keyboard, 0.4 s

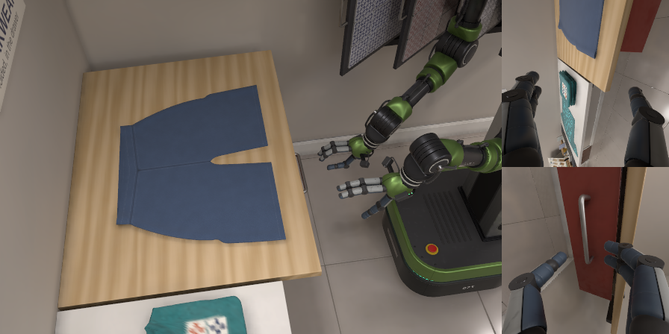R 183 1351 1062, -90 43 -11, -43 -90 -5, 55, tips 0 -37 145, 12 35 146, -12 35 146. L 213 1134 750, -86 50 -10, 50 86 6, 126, tips 0 75 145, 12 -74 147, -12 -74 147. Base. Camera 1453, -4 79 61, 100 5 0

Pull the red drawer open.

R> a3 f2 s1 x2 thumb 0 2 0 index 0 -2 0 middle 0 -2 0
